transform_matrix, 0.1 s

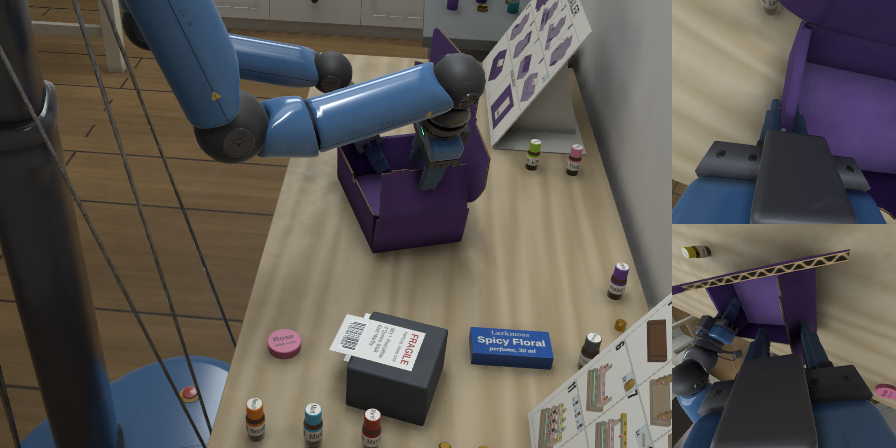R 501 -75 155, -2 43 -90, 4 -90 -43, 45. L 492 160 24, 44 2 -90, 5 -100 0, 13. Base. Camera 123 -1149 851, 17 79 -58, 98 -20 2
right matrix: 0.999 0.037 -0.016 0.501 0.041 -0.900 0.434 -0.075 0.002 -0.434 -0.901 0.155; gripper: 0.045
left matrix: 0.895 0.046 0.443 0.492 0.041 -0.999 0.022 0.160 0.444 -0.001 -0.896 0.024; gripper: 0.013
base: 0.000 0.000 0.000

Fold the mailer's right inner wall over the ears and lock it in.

right matrix: 0.999 0.036 -0.018 0.505 0.040 -0.897 0.440 -0.136 -0.001 -0.440 -0.898 0.155
left matrix: 0.882 0.052 0.468 0.493 0.047 -0.999 0.021 0.160 0.469 0.003 -0.883 0.019; gripper: 0.000
